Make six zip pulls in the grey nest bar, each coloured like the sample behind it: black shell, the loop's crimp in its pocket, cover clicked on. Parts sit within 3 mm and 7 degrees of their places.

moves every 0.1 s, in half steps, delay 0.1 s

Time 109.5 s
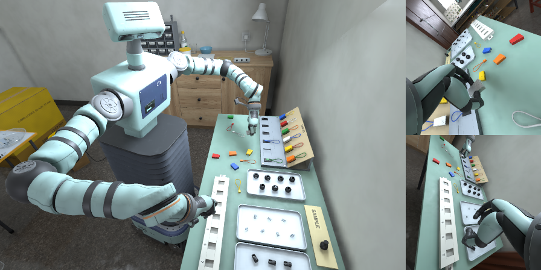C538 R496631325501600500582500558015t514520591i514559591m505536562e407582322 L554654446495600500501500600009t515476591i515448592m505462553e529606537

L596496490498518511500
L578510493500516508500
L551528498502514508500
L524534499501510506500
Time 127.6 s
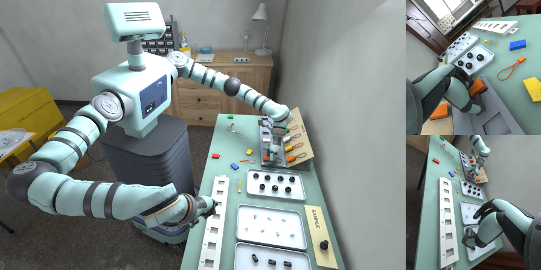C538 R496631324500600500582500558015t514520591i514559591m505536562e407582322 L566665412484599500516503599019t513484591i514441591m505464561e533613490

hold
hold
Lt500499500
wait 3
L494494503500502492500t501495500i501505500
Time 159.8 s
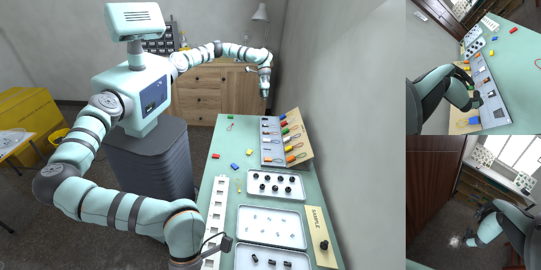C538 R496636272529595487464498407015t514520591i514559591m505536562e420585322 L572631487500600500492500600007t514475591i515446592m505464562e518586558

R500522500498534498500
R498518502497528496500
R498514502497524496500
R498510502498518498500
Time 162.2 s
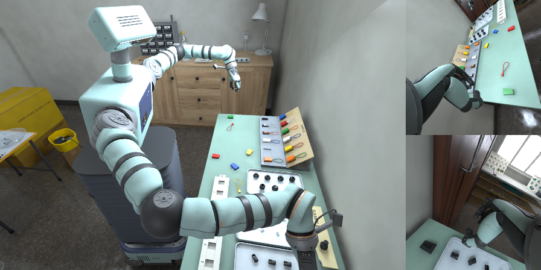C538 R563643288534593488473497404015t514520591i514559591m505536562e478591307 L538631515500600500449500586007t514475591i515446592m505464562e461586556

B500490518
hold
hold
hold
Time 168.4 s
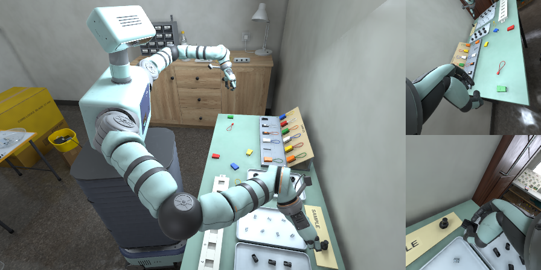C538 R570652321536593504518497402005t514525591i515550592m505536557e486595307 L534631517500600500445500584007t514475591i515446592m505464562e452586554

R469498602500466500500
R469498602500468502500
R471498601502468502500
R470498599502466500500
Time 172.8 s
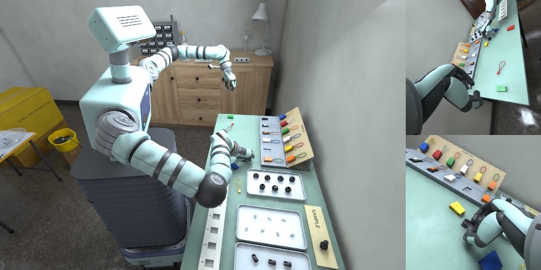C538 R542671419509593535598498480006t515525591i515550592m505536557e501615336 L534631518500600500445500584007t514475591i515446592m505464562e452586554

Rt500497500i500503500
Rt499493501i499509500m500500502
Rt499496500m500500504
Rm500500504
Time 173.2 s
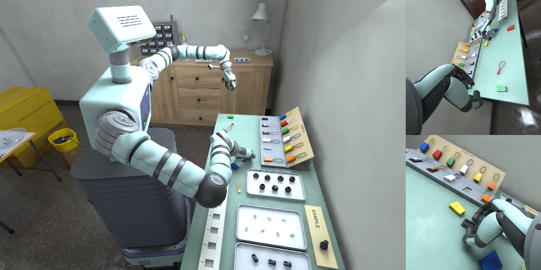C538 R542671419509593535598498480014t514520591i515556592m505536558e501615336 L534631518500600500445500584007t514475591i515446592m505464562e452586554

Rm500500503
hold
Rm500500501
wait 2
R498472498 L498496490500492500500t499506500i499495500
R498442498 L501496482500482500500
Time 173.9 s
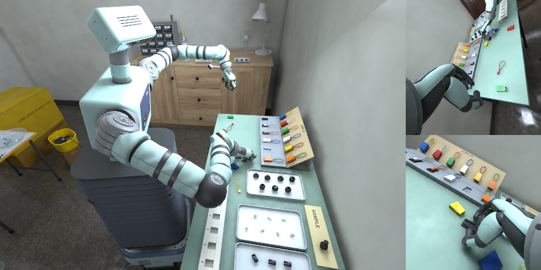C538 R542671419509593535598498480016t514519591i514560592m505536562e501615336 L534631518500600500445500584007t514475591i515446592m505464562e452586554

R498416498496500501500e518452499 L501496475500474500500t500505500
R500398498492498502500e525434501 L501496471500468500500i500498500
R499388496490498502500e523426504 L502496467500466498500
R500390488489498504500 L502496467500464498500
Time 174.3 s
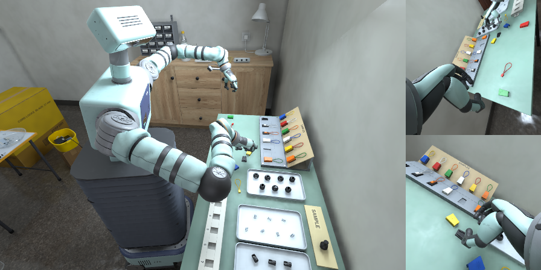C538 R542654419509594532598498481016t514519591i514560592m505536562e504606335 L534631513499600500431500572015t514480591i514441592m505464562e451584554

R501406461489498504500 L502496467500464498500
R500426429490498502500 L501498465500466498500
R500454406490496502500 L503496463500464500500
R502476394489496504500 L503494463500464500500
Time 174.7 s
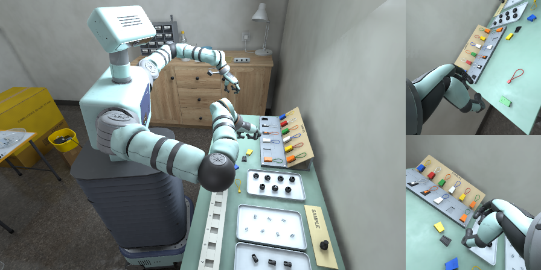C538 R542634410506597525598498482016t514519591i514560592m505536562e504591329 L535632506500600500414501551016t514480591i514441592m505464562e452582554

R503488389489498504500 L502496467500464498500
R503492389488498502500 L502498469500464498500
R501494390488498502500 L502498467500464500500
R501498390488498502500 L502498467500464500500
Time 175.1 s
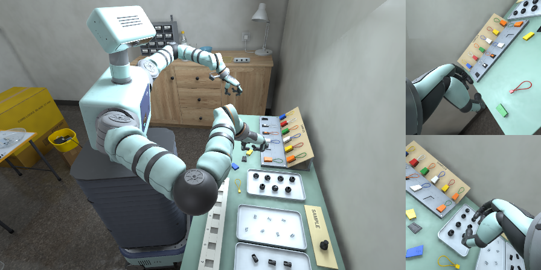C538 R543631386504598517599499485016t514519591i514560592m505536562e492585312 L536631499501600500403501526016t514480591i514441592m505464562e456583553

R503498391488498502500 L502500469500462498500
R503498391488498502500 L504502469500462498500
R502496394488498502500 L504506469500464500500
R501498400490500502500 L502508469500464500500
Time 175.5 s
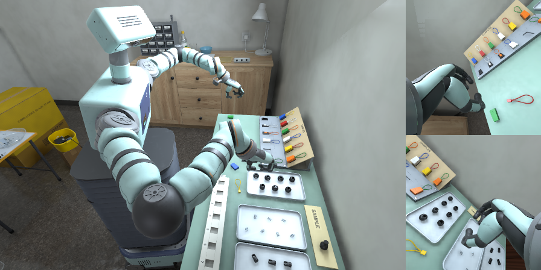C538 R544631362502600509599500487016t514519591i514560592m505536562e477579300 L537632492502600500400502498016t514480591i514441592m505464562e465587549

R500498416490500502500 L501514475500464498500
R501496433492498502500 L501520482500464498500
R501496451494498501500 L498522490500466500500
R500496467 L497524496500468500500
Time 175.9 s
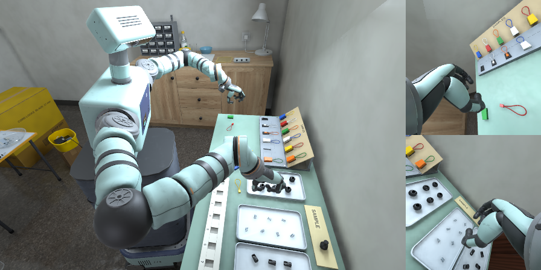C538 R544631343500600502599500488016t514519591i514560592m505536562e466574295 L538636486502600501404502471016t514480591i514441592m505464562e474591543

R497496486 L498522500500474500500
L498516500500478500500
L498510500502484500500
R498498500 L498506500500490500500
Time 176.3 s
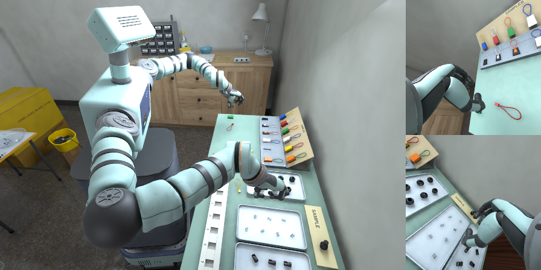C538 R544631338500600501599500488016t514519591i514560592m505536562e464573294 L538641486502600501412502452016t514480591i514441592m505464562e479593539

hold
L496500501
hold
hold
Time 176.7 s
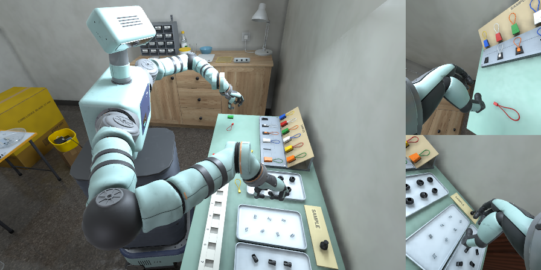C538 R544631338500600501599500488016t514519591i514560592m505536562e464573294 L538642486502600501415502448016t514480591i514441592m505464562e480594538

hold
hold
R498496502
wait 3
B500501498
B498504489
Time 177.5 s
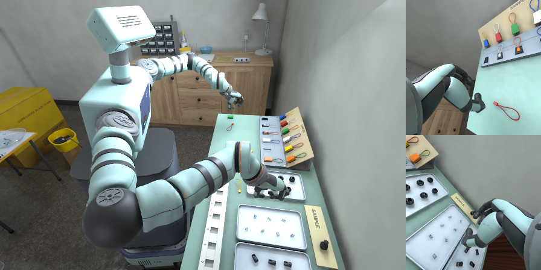C538 R544631338500600501599500488016t514519591i514560592m505536562e464573294 L538642486501600501415502448016t514480591i514441592m505464562e480594538

B496508478
L496496503 B494512466
R495494505 B492515455
B490518446
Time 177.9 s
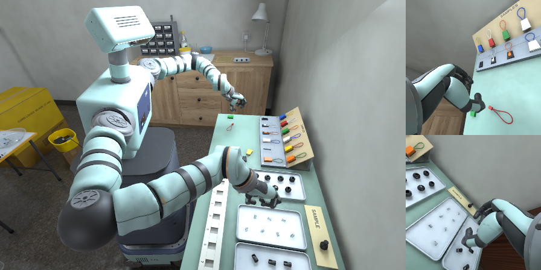C538 R535631332500600501598501480016t514519591i514560592m505536562e454573294 L541642479502600501411502455016t514480591i514441592m505464562e485594537

B489522439
B489524432
R499496504498500500500 B488525427
B488526424
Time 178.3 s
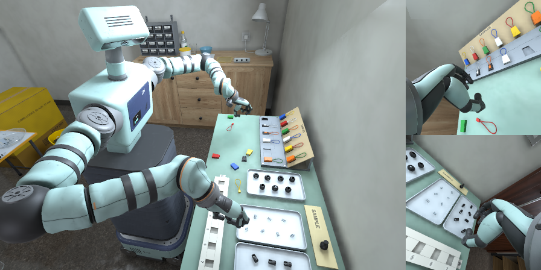C538 R510631320500600501592500461016t514519591i514560592m505536562e425573298 L545642463502600501404502473016t514480591i514441592m505464562e501594531

B487527423
B487527424
L498498502500500498500 B488526428
B489524432
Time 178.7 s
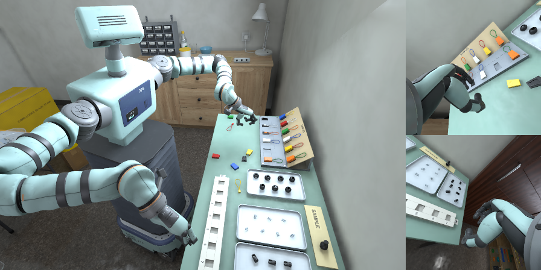C538 R478631312500600500581500441016t514519591i514560592m505536562e391573310 L545642443502600500400502496016t514480591i514441592m505464562e518594519

L500498502 B490521439
B491519446
B492515455
B494511466
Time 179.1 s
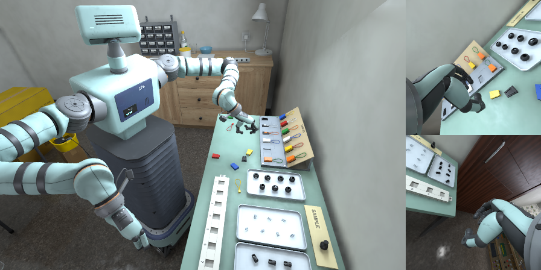C538 R453631311500600500569500427016t514519591i514560592m505536562e365573326 L543642428503600500401503515016t514480591i514441592m505464562e530594507

B496508478
B498504489
R500498500
hold
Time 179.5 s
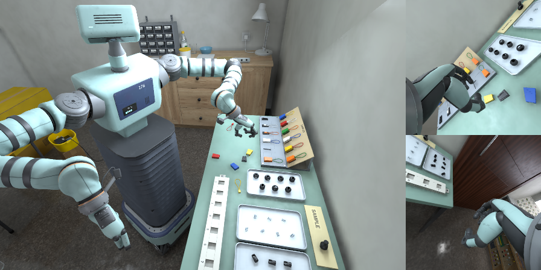C538 R445631312500600500564500423016t514519591i514560592m505536562e356573334 L541642423503600500402503520016t514480591i514441592m505464562e534594501

hold
hold
hold
hold
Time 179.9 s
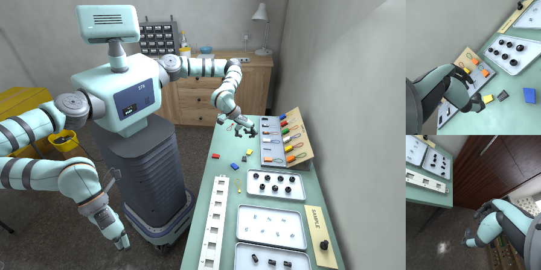C538 R445631311500600500564500424016t514519591i514560592m505536562e356573333 L541642423503600500402503520016t514480591i514441592m505464562e534594501

hold
hold
L502514498
L503532495
L502546498
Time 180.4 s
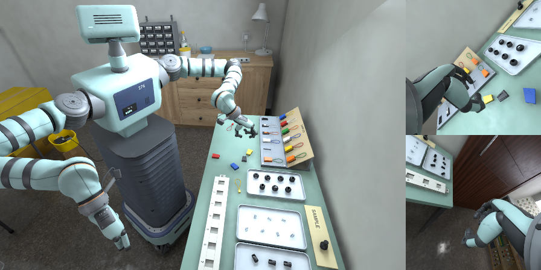C538 R445631311500600500564500424016t514519591i514560592m505536562e356573333 L541643423503600500402503520016t514480591i514441592m505464562e534595501

L500554500500502500500
L498554502
L499544504
L498530502
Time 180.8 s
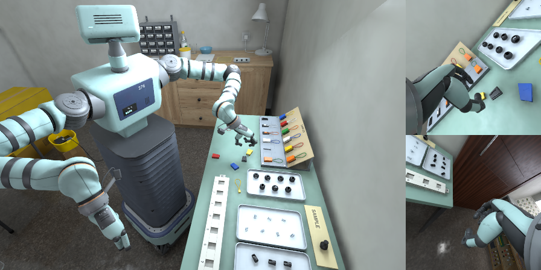C538 R445631311500600500564500424016t514519591i514560592m505536562e356573333 L542655422502600500402502521016t514480591i514441592m505464562e533602500

L498520500
L498508502
hold
hold
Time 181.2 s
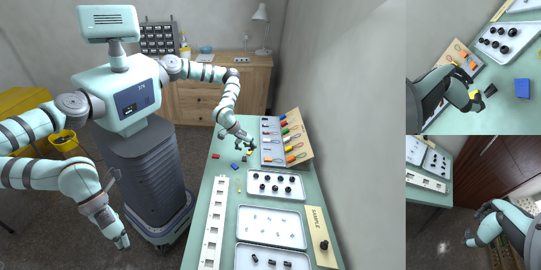C538 R445631311500600500564500424016t514519591i514560592m505536562e356573333 L541660422502600500402502521016t514480591i514441592m505464562e532605500

hold
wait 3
L501510494
L499524486
L500530488
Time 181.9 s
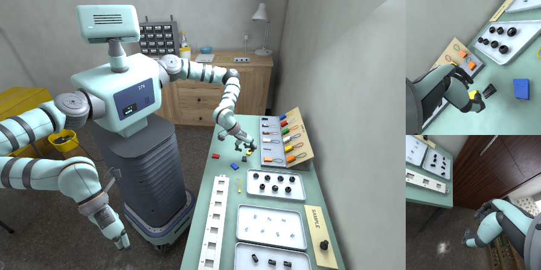C538 R445631311500600500564500424016t514519591i514560592m505536562e356573333 L542662421502600500402502521016t514480591i514441592m505464562e532606500

L501528494498502498500
L500522498
L498518502
L498512502500500500500
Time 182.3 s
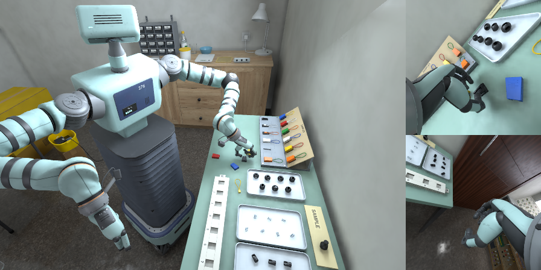C538 R445631311500600500564500424016t514519591i514560592m505536562e356573333 L542669419503600499402503522016t514480591i514441592m505464562e531610498

L500506500
L498502500
L498500502
hold
